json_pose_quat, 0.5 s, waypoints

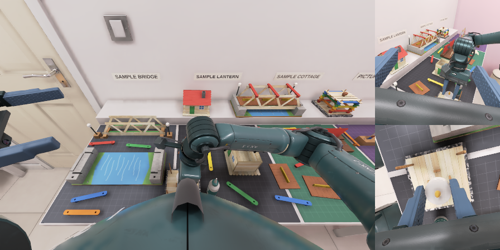R 294 19 93, 0 23 -97, 100 0 0, 36. L 278 228 363, 44 -89 -7, -89 -43 -12, 110. Base. Head 0 46. Camera 110 0 515, 69 0 -72, 0 -100 0
{"right": {"position": [0.294, 0.019, 0.093], "rotation": [0.084, -0.703, -0.701, -0.082], "gripper": 0.036}, "left": {"position": [0.278, 0.228, 0.363], "rotation": [0.324, 0.597, -0.423, 0.600], "gripper": 0.110}, "base": [0.000, 0.000, 0.000], "head": [0.000, 0.803]}

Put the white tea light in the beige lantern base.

{"right": {"position": [0.294, 0.018, 0.040], "rotation": [0.081, -0.700, -0.705, -0.085], "gripper": 0.032}}
